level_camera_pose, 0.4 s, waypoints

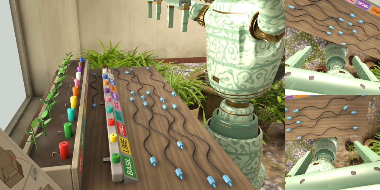R 58 104 1344, 0 100 0, -31 0 95, 110. L 130 110 968, 0 100 0, -31 0 95, 110. Base. Camera 437, 0 37 93, 100 -1 0
R515526586500600500469500595110 L532527492500600500469500595110 B500500500

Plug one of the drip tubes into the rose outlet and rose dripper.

R514526586 B539466468
